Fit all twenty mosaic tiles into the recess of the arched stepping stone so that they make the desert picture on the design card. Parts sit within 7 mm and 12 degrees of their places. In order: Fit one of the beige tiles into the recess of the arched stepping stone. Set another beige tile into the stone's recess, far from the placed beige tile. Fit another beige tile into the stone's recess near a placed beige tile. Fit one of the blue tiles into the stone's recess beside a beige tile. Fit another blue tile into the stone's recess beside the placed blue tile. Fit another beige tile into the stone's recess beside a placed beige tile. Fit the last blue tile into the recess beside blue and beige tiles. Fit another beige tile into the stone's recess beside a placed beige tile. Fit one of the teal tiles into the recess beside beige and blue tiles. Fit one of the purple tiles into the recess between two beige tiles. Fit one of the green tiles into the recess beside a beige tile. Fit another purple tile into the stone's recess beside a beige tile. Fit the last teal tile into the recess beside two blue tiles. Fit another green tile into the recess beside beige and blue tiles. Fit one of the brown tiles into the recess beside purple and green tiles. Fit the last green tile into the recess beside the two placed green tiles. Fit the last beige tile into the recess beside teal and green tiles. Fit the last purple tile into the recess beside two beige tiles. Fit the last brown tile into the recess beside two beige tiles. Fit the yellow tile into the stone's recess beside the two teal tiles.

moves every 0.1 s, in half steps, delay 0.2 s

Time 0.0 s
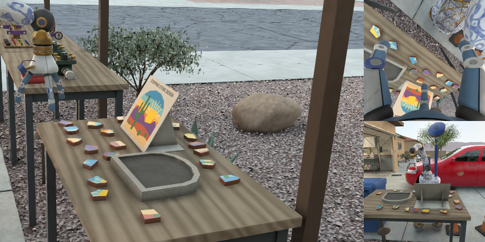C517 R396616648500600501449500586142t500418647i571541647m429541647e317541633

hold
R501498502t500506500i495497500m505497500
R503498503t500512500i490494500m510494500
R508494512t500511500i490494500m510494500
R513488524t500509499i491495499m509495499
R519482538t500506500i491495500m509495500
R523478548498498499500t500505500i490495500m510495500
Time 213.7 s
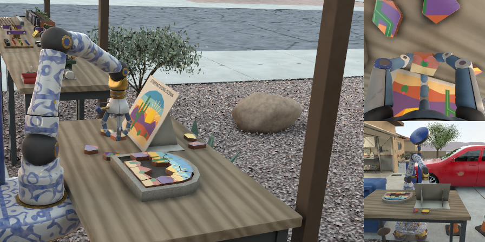C517 R447664718500600501479499598050t500467646i529517646m471516646e404570655

R507480479501538502500
R507488479501540502500m522490491
R507492479498540501500
R504496478498538501500
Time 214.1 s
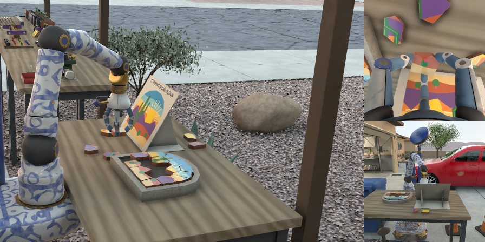C517 R448660714500600502505498600050t500467646i529517646m471516646e404569651

R506498478500540500500
R509498479500540500500
R507498479500540500500
R505500480500538500500
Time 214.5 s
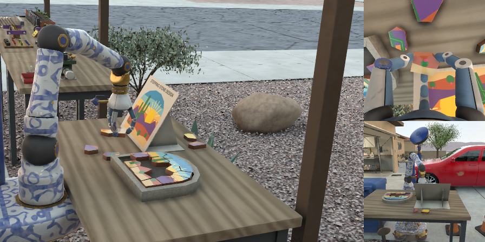C517 R450660709500600501534499594050t500467646i529517646m471516646e404568648

R506500478500538500500
R506498478500538500500
R507498479500540500500
R505500480498540501500
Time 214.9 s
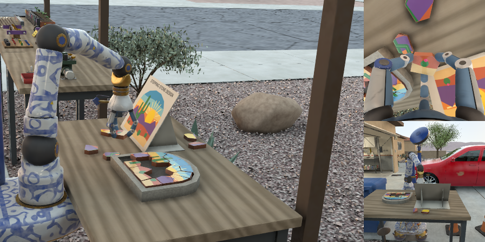C517 R451660705500600501559499581050t500467646i529517646m471516646e404567645

R507500479498540501500
R506498478500540500500
R506498478500540500500
R507500479500538500500
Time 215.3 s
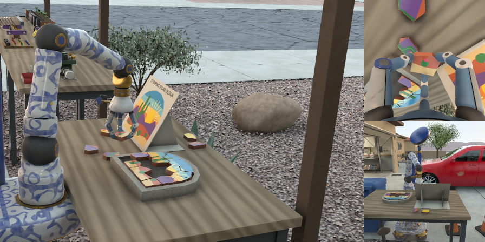C517 R452660701500600501580500560050t500467646i529517646m471516646e404567642

R507500479500538500500
R506498478500540500500
R504498478500540500500
R505500480500540500500
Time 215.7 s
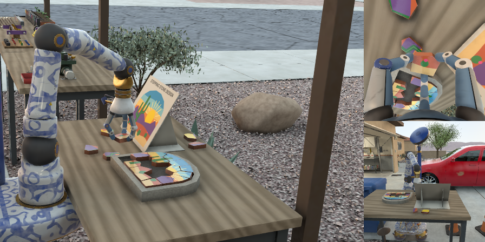C517 R454660696500600501594500535050t500467646i529517646m471516646e404566639

R507498479500538500500
R506498478498538501500
R506500478498540501500
R506500478500540500500
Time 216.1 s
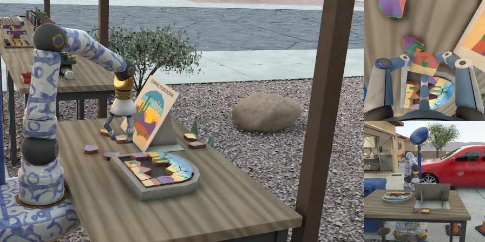C517 R455659692500600501600500507050t500467646i529517646m471516646e404566636

R507498479500540500500
R507498479500540500500
R507500479500540500500
R506500478500538500500
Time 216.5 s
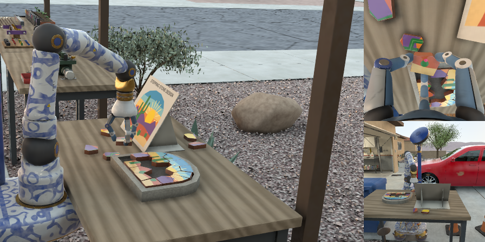C517 R456660687500600501597501477050t500467646i529517646m471516646e404565633

R507498479500538500500i477488490m523490491
R505498480500538500500
R505500480498540501500
R506500478498540501500
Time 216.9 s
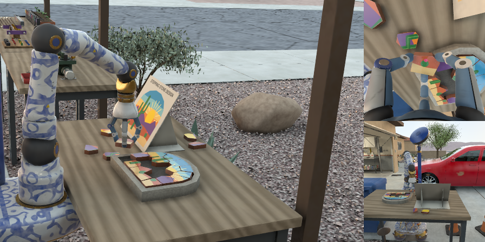C517 R458660683500600501587501451050t500468646i529517646m471517646e404565630

R507500479500540500500
R506498478500540500500
R507498479500540500500e503500481
R507500479500538500500
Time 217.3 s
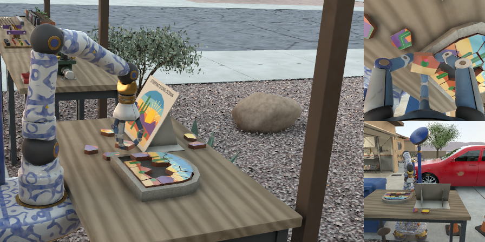C517 R459660678499600501569501427050t500468646i529517646m471517646e404565627

R505502480498538501500
R504502478498540499500
R505504480499538498500
R507504479500534500500
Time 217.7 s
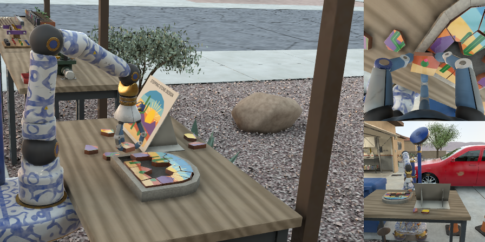C517 R460660674500600501545501411050t500468646i529517646m471517646e404565624

R506506484500530500500
R503510489500524500500
R502510491500518500500
R502508493
